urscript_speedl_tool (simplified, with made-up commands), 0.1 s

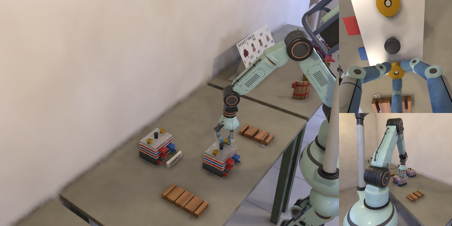R 249 1150 1417, -1 100 0, -28 0 96, 21, tips 0 -16 145, 18 8 146, -15 12 146. Base. Camera 1269, -1 57 82, 100 2 0

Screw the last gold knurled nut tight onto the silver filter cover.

speedl(in_tool([0.002, 0.004, 0.000, -0.01, 0.00, 1.05]), a=5)
rq_move(245)
set_thumb([0.000, 0.000, 0.000])
set_index([0.000, 0.000, 0.000])
set_middle([0.000, 0.000, 0.000])
set_base([0.000, 0.000, 0.00])
